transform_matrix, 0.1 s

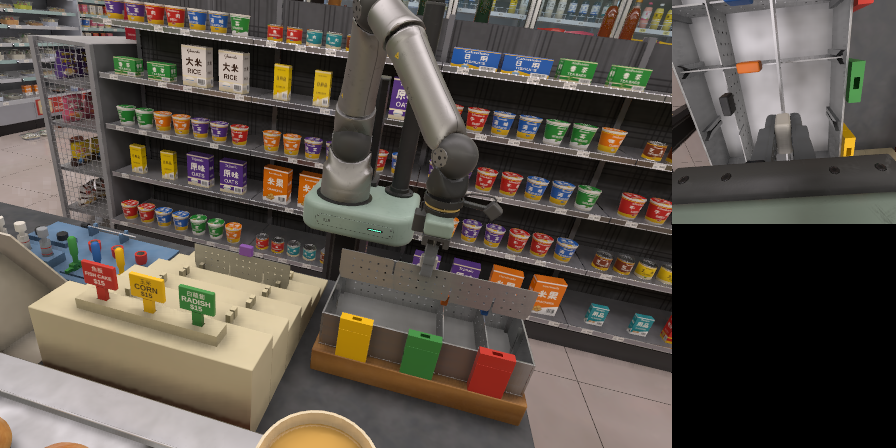R 434 254 152, 0 0 -100, 100 1 0, 14. Base. Camera 1139 206 548, -88 -18 -43, -25 96 11
matrix: -0.006 1.000 -0.003 0.434 1.000 0.006 0.000 0.254 0.000 -0.003 -1.000 0.152; gripper: 0.014
base: 0.000 0.000 0.000

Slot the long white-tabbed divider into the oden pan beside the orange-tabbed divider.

matrix: -0.006 1.000 -0.003 0.433 1.000 0.006 0.002 0.253 0.002 -0.003 -1.000 0.136; gripper: 0.000
